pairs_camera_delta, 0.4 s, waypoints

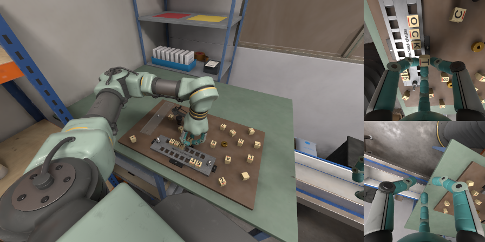R 445 162 342, 0 73 69, -82 -39 42, 38, tips 0 -27 147, 23 14 147, -23 14 147. L 42 81 583, -7 69 72, 4 -72 69, 14, tips 0 21 147, 16 -10 147, -5 -3 145. Base. Head 38 43. Camera 1438, 0 -73 -69

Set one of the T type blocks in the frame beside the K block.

R: position x=+0 y=+0 z=+1 grip=+1 index index_x=+0 index_y=+0 index_z=+0 middle middle_x=+0 middle_y=+0 middle_z=+0 | L: position x=-10 y=+24 z=+3 rotation rx=-0.1 ry=-2.9 rz=-2.0 grip=-14 thumb thumb_x=+0 thumb_y=-2 thumb_z=-1 index index_x=-3 index_y=+3 index_z=-2 middle middle_x=+1 middle_y=+1 middle_z=-1 | base forward=+0 left=+0 turn_left=+0.0
